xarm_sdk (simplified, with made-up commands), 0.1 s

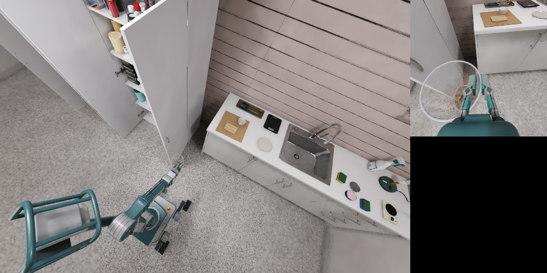R 491 -14 585, 90 -4 -44, -4 -100 1, 7. Base. Camera 246 -214 1721, 44 13 -89, 49 -86 12
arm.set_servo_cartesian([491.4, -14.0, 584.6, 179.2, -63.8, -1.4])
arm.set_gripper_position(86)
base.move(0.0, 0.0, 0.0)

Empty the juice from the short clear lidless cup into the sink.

arm.set_servo_cartesian([491.3, -13.9, 584.9, 179.5, -63.8, -1.7])
arm.set_gripper_position(0)
base.move(20.8, -48.2, 0.1)
